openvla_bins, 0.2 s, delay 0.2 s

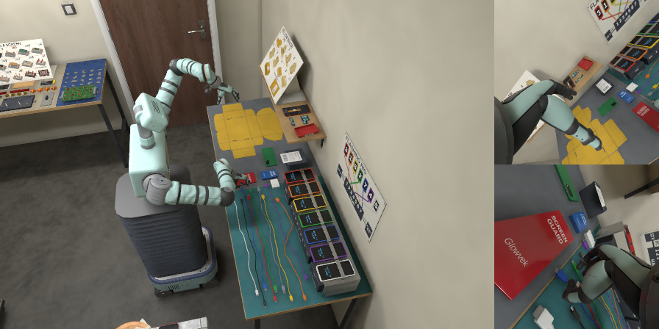R -26 132 2039, 12 84 52, 96 -23 16, 14, tips 14 21 91, 14 58 91, 5 36 62. L -96 -320 1814, 3 67 74, -98 16 -11, 81, tips 13 10 103, 18 -89 104, 3 -90 105. Base. Camera 1635, -3 -67 -75

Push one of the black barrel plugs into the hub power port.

127 127 127 128 128 128 43 128 128 128 128 128 128 128 128 128 128 128 128 128 128 128 255 128 128 128 128 128 128 128 128 128 128 128 128
